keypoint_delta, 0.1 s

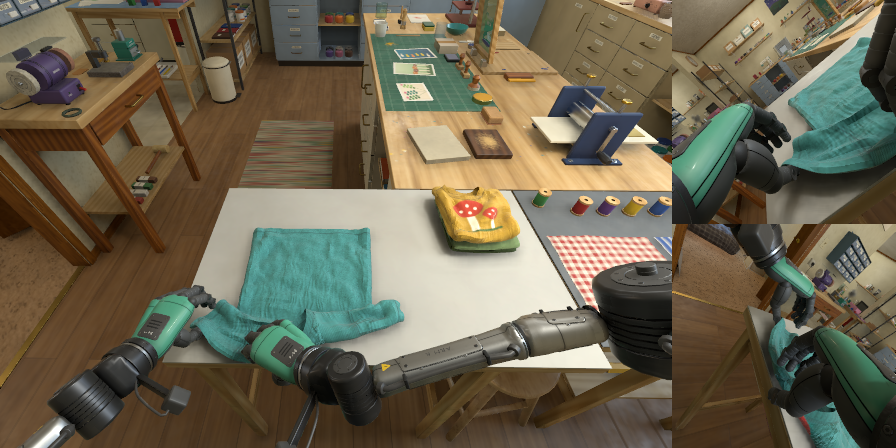R -120 556 191, -27 95 17, -78 -32 54, 31, tips 15 24 124, 21 70 125, 4 70 125, -12 66 122, -28 69 110. L -253 557 280, 12 88 46, -19 48 -86, 31, tips 15 -24 124, 21 -70 125, 4 -70 125, -12 -66 122, -28 -70 110. Base. Head 0 46. Camera 1454, 0 73 69, 100 0 0

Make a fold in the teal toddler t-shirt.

R499497499501498500508503496t500499500i500499501m499500501r500504500l500502500 L498497501498504489501502498t500500500i500501500m500500500r499496500l500499500 B500500500
